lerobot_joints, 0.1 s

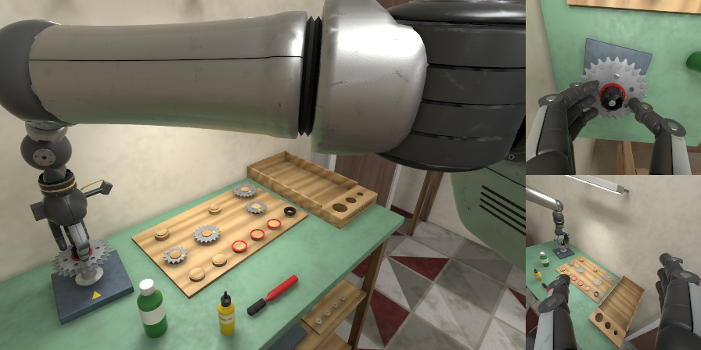R joints 40 51 -4 133 -66 1 164, 513 -111 537, 51 81 -28, 85 -43 31, 126, tips 0 -75 145, 23 74 147, 0 74 147, -23 74 147. L joints 89 66 -117 54 -66 14 110, 481 669 129, 0 2 -100, -87 -49 -1, 49, tips 0 32 144, 23 -30 146, 0 -35 146, -23 -30 146. Torso joints 858. Base. Camera -116 427 603, 84 -24 -49, -27 -96 2
{"right_j1.pos": 40.4, "right_j2.pos": 51.5, "right_j3.pos": -4.0, "right_j4.pos": 133.2, "right_j5.pos": -66.1, "right_j6.pos": 1.5, "right_j7.pos": 164.5, "right_grip.pos": 100, "right_thumb_x.pos": 0.0, "right_thumb_y.pos": -75.3, "right_thumb_z.pos": 145.1, "right_index_x.pos": 23.0, "right_index_y.pos": 73.6, "right_index_z.pos": 146.7, "right_middle_x.pos": 0.0, "right_middle_y.pos": 73.6, "right_middle_z.pos": 146.7, "right_ring_x.pos": -23.0, "right_ring_y.pos": 73.6, "right_ring_z.pos": 146.7, "left_j1.pos": 89.4, "left_j2.pos": 66.4, "left_j3.pos": -117.2, "left_j4.pos": 54.0, "left_j5.pos": -66.4, "left_j6.pos": 14.4, "left_j7.pos": 110.4, "left_grip.pos": 39, "left_thumb_x.pos": 0.0, "left_thumb_y.pos": 31.6, "left_thumb_z.pos": 144.2, "left_index_x.pos": 23.0, "left_index_y.pos": -30.4, "left_index_z.pos": 145.9, "left_middle_x.pos": 0.0, "left_middle_y.pos": -35.1, "left_middle_z.pos": 146.4, "left_ring_x.pos": -23.0, "left_ring_y.pos": -30.3, "left_ring_z.pos": 146.2, "t1.pos": 858.1, "forward.pos": 0.0, "left.pos": 0.0, "turn_left.pos": 0.0}

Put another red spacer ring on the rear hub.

{"right_j1.pos": 40.4, "right_j2.pos": 51.5, "right_j3.pos": -3.9, "right_j4.pos": 133.2, "right_j5.pos": -66.1, "right_j6.pos": 1.5, "right_j7.pos": 164.5, "right_grip.pos": 100, "right_thumb_x.pos": 0.0, "right_thumb_y.pos": -75.3, "right_thumb_z.pos": 145.1, "right_index_x.pos": 23.0, "right_index_y.pos": 73.6, "right_index_z.pos": 146.8, "right_middle_x.pos": 0.0, "right_middle_y.pos": 73.6, "right_middle_z.pos": 146.8, "right_ring_x.pos": -23.0, "right_ring_y.pos": 73.6, "right_ring_z.pos": 146.8, "left_j1.pos": 92.4, "left_j2.pos": 67.4, "left_j3.pos": -116.6, "left_j4.pos": 55.1, "left_j5.pos": -69.5, "left_j6.pos": 13.3, "left_j7.pos": 109.6, "left_grip.pos": 69, "left_thumb_x.pos": 0.0, "left_thumb_y.pos": 55.3, "left_thumb_z.pos": 144.8, "left_index_x.pos": 23.0, "left_index_y.pos": -53.5, "left_index_z.pos": 146.5, "left_middle_x.pos": 0.0, "left_middle_y.pos": -53.5, "left_middle_z.pos": 146.9, "left_ring_x.pos": -23.0, "left_ring_y.pos": -52.9, "left_ring_z.pos": 146.8, "t1.pos": 858.1, "forward.pos": 0.1, "left.pos": 0.1, "turn_left.pos": 0.0}
